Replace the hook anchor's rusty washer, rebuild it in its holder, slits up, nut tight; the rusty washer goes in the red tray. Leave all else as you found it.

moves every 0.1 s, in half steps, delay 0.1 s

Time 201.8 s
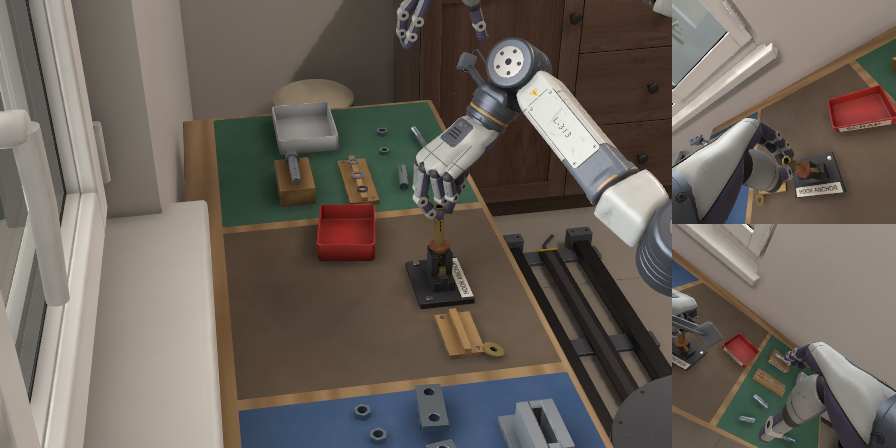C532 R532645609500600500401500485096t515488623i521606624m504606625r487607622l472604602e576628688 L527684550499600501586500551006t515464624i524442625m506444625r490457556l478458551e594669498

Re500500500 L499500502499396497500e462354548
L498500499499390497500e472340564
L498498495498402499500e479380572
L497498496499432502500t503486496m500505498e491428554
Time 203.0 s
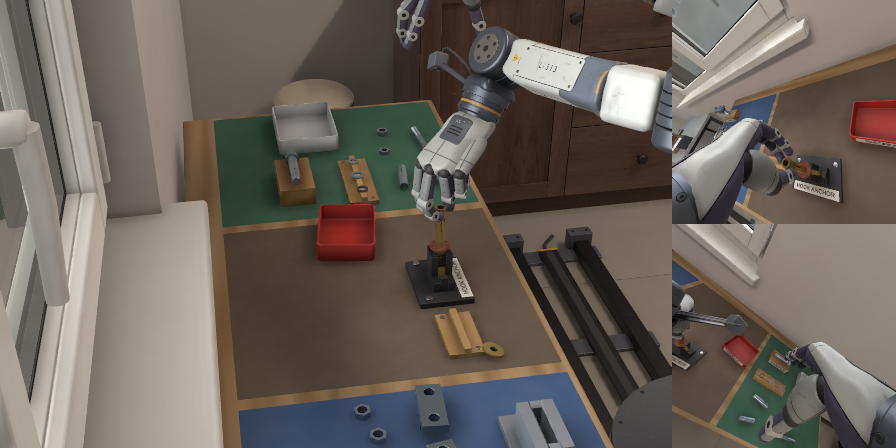C532 R532645609500600500401500485096t515488623i521606624m504606625r487607622l472604602e576628688 L527684550501600500579500561015t514469624i524437626m506440625r490457556l478458551e593626500

L500500500502614501500r500502506l500502505
L501500498502608501500e544530435
L498500499502602501500
L498500499502596501500r500500502l501500502
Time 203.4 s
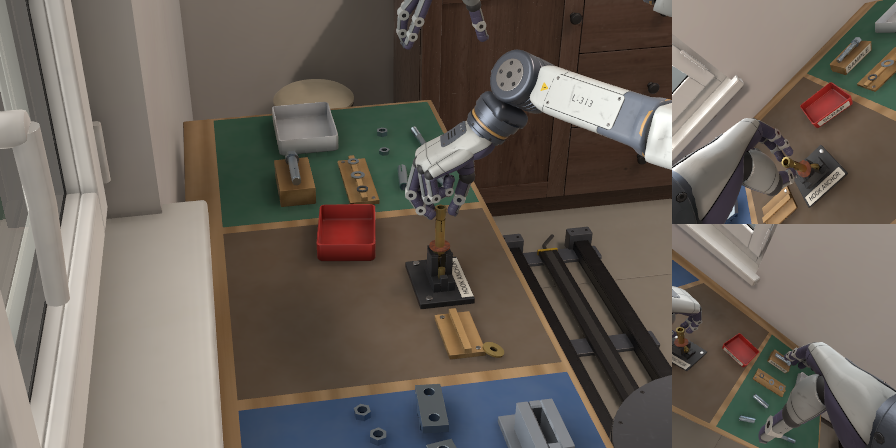C532 R532645609500600500401500485096t515488623i521606624m504606625r487607622l472604602e576628688 L527684550500600499599499487016t515469624i524437626m506438625r490459561l478460555e603631484

L498500499502590501500r500500502
L499500497502588501500r500500502l500500502
L496500498500588500500r500500502l500500502e485556508
L498500499500592500500r500500502e466576527
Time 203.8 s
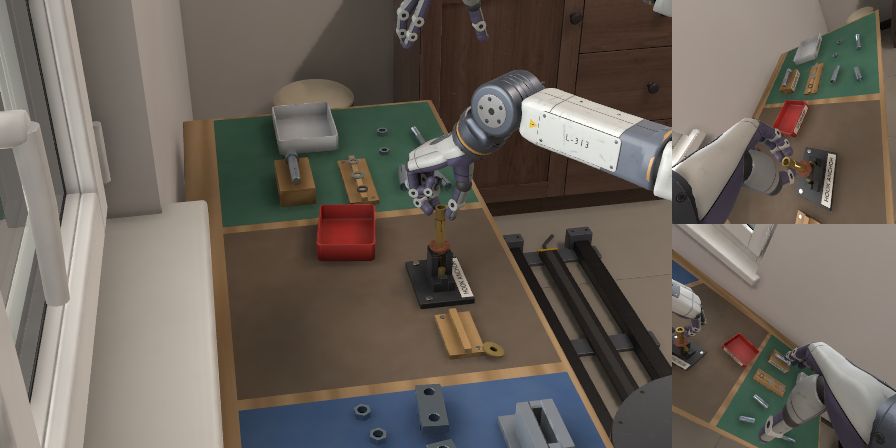C532 R532645609500600500401500485096t515488623i521606624m504606625r487607622l472604602e576628688 L527684550500600500572500431016t515469624i524437626m506438625r490459563l478461557e606638479

L498502499501602498500r500500502l501500501
L500504500501606498500t500495500i500506500m500504500l501500501
L499500502500584500500
L501500503499552502500t500495500i500506500m500504500
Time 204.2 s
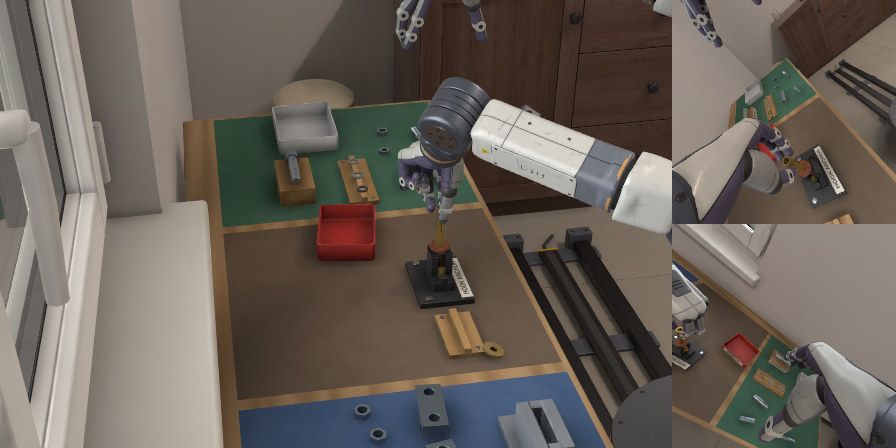C532 R532645609500600500401500485096t515488623i521606624m504606625r487607622l472604602e576628688 L526684550501600500511500401012t515467624i524440626m506440625r490459566l479461559e598650488

L500498500499512502500t500501500i499501500m500504501
L501500498500478500500t500497499i499503499m501500500
L499500497498438499500t501491497i499505498m500502498r500500499l500500499
L501500498498408499500t501487496i499506498m500503497r500500497l500500497
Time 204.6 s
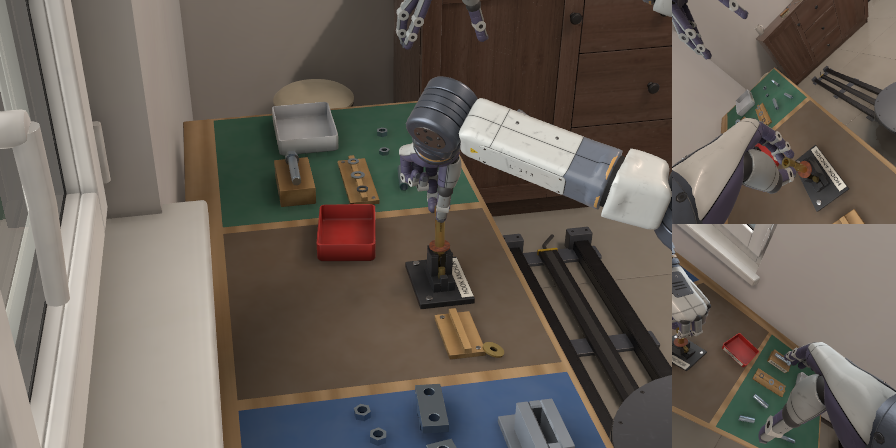C532 R532645609500600500401500485096t515488623i521606624m504606625r487607622l472604602e576628688 L526684550500600500509500400009t515467625i524442626m506442626r490459566l479461559e596650491

L502500501499396502500e548478441
L502498501501400503500t502488496i499506498m500505498r500500497
L500498500502404501500t502487496m500506498r500500497l501499498
L499500502502406501500t503486495i498507497m500507497l501499498
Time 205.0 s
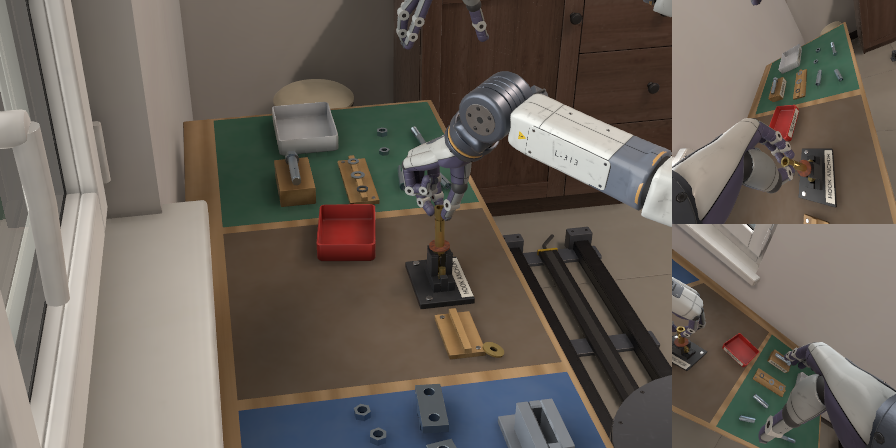C532 R532645609500600500401500485096t515488623i521606624m504606625r487607622l472604602e576628688 L527684549500600499570499429007t514464624i524443626m506441625r490460562l479460556e604647480

L499498502500404500500r500500497l501499498
L501498503500398500500m499507497l500500498
L499498502500392500500t502487496r500499497l500500498
L499498502500386500500
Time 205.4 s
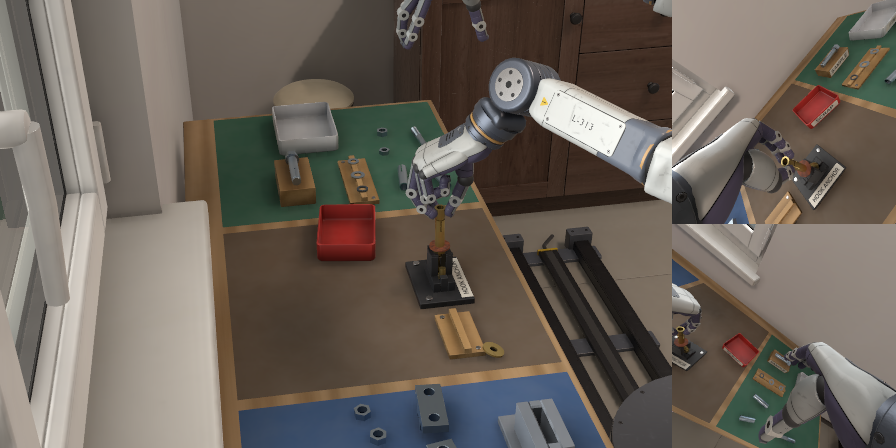C532 R532645609500600500401500485096t515488623i521606624m504606625r487607622l472604602e576628688 L527684550500600500600500490006t515464624i524443625m506441625r490460559l479460553e604642481

L499498502500384500500r500499498l500499498
L499498502497380501500e443482590
L497500501498380499500e445478598
L499500502498380499500i499507498r499499499e452458606
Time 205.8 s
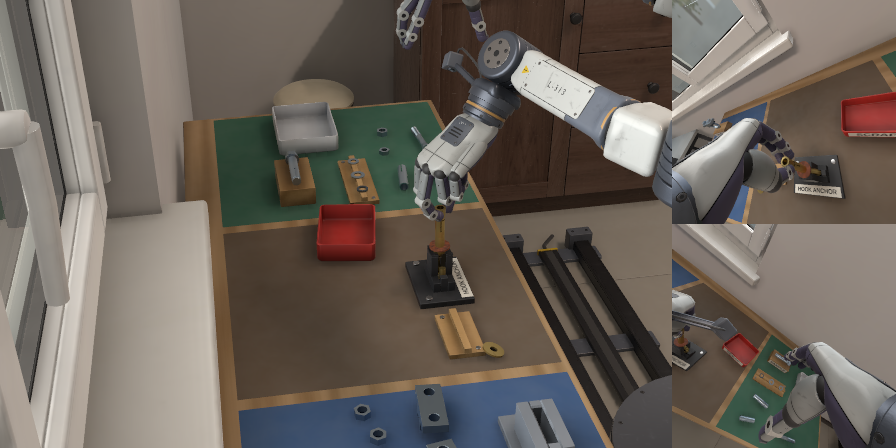C532 R532645609500600500401500485096t515488623i521606624m504606625r487607622l472604602e576628688 L527684550499600500576500565006t515464624i524443625m506442625r490459557l478459551e594638494

L499500502499382497500e464440610
L502498501498406499500e478444592
L500498500498438499500e489466562
L500498500500470500500
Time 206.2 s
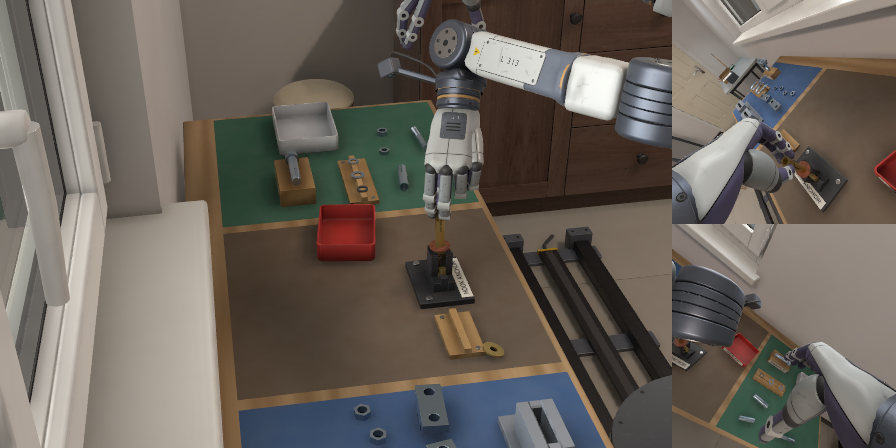C532 R532645610500600500401500485096t515488623i521606624m504606625r487607622l472604602e576628688 L526684550499600500514500599006t515464624i524443625m506442625r490458556l478459551e587629514

Lt502491497i498505498m500505498r500499499
hold
hold
hold
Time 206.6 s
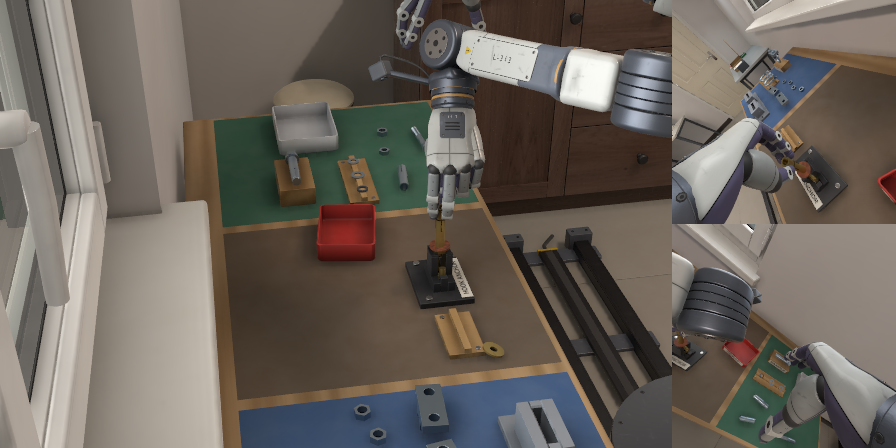C532 R532645609500600500401500485096t515488623i521606624m504606625r487607622l472604602e576628688 L526684550500600500506500600007t515465624i524443625m506442625r490457556l478459551e586627518

L503500499500514500500t501494498i500503499m500503498
L504500497500532500500t500499500i500501500m500501500
L504498497500566500500t500502500i500498500m500498500e522480448
L501500498501596498500t500504500i500496500m500496500
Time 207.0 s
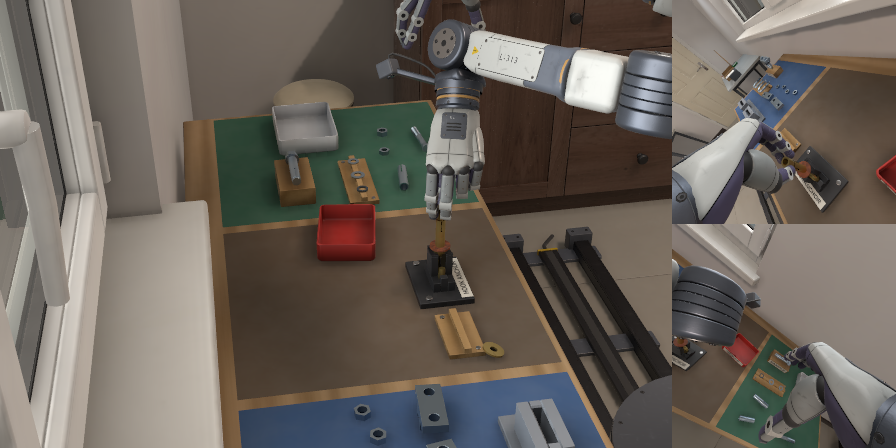C532 R532645609500600500401500485096t515488623i521606624m504606625r487607622l472604602e576628688 L527684550500600500521500598009t515466624i524442626m506442625r490457556l478459551e587627515

L503500499501612498500m500496500e544484410
L503500499500618500500i500498500m500498500
L501500498500618500500i500498500r500501502l501502502e553508406
L501502498500616500500r500502506l500502505
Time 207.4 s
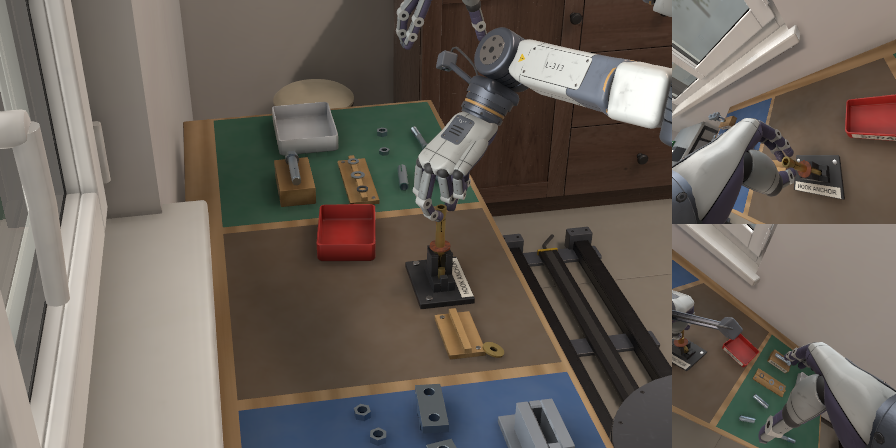C532 R532645609500600500401500485096t515488623i521606624m504606625r487607622l472604602e576628688 L527684550500600500584500554016t515469624i524439626m506438625r490457556l478459551e595624499

L500500500502612501500m500499500r500501505l501502505e551526423
L500500500503606499500r500501503l500501503e544520440
L499500497503598499500r500502503l500500502
L497500496502592501500r500502503l500500502
